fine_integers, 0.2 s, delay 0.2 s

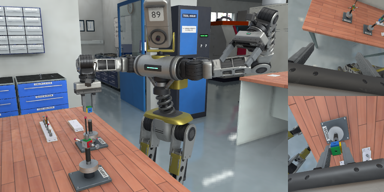R 501 -51 180, 0 0 -100, 94 -34 0, 28. L 239 491 400, 61 -29 -74, -37 -93 6, 110. Base. Camera 1138 839 486, -73 -64 -23, -66 75 -1
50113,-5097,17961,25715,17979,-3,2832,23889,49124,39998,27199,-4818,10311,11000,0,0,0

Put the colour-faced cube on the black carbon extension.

50097,-5082,14974,25735,18003,-54,2376,23890,49124,39999,27200,-4818,10312,11000,0,0,3
